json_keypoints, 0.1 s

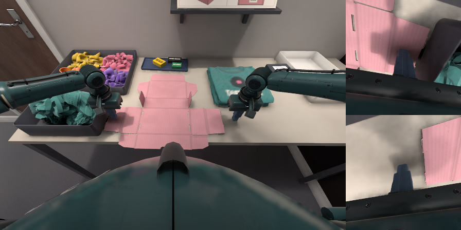R 471 -271 42, 2 1 -100, 2 100 1, 0. L 479 259 44, 0 0 -100, 0 100 0, 0. Base. Head 0 52. Camera 105 0 531, 62 0 -79, 0 -100 0
{"right": {"points": [469.4, -271.6, 162.3, 471.2, -280.7, 42.3, 471.5, -260.7, 42.4]}, "left": {"points": [479.1, 258.9, 163.6, 479.2, 268.9, 43.6, 479.1, 248.9, 43.6]}, "base": [0.0, 0.0, 0.000], "head": [0.001, 0.907]}

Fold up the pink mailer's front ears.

{"right": {"points": [442.6, -265.0, 164.4, 444.7, -274.0, 44.3, 445.0, -254.0, 44.5]}, "left": {"points": [452.9, 253.2, 165.1, 453.2, 263.3, 45.1, 453.2, 243.3, 45.1]}, "head": [0.003, 0.907]}
